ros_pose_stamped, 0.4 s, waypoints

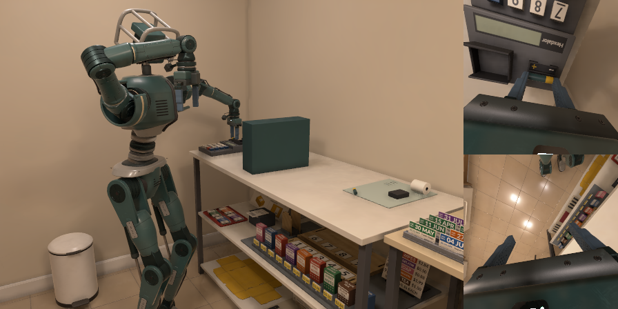R 342 -237 397, 0 0 -100, 0 100 0, 110. L 136 784 71, 0 1 -100, -76 65 1, 48. Base. Camera 977 -1472 562, -35 91 -24, 94 35 -2
right_pose: {position: {x: 0.3424, y: -0.2372, z: 0.3967}, orientation: {x: 0.000, y: 1.000, z: 0.000, w: 0.000}}
right_gripper: {position: 0.1100}
left_pose: {position: {x: 0.1355, y: 0.7843, z: 0.0710}, orientation: {x: -0.421, y: 0.907, z: 0.005, w: 0.001}}
left_gripper: {position: 0.0481}
base: {forward: 0.0000, left: 0.0000, turn_left: 0.000}

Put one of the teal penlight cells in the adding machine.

right_pose: {position: {x: 0.3425, y: -0.2368, z: 0.3967}, orientation: {x: 0.000, y: 1.000, z: 0.000, w: 0.000}}
left_pose: {position: {x: 0.1355, y: 0.7843, z: 0.0658}, orientation: {x: -0.420, y: 0.907, z: 0.004, w: 0.000}}
left_gripper: {position: 0.0389}
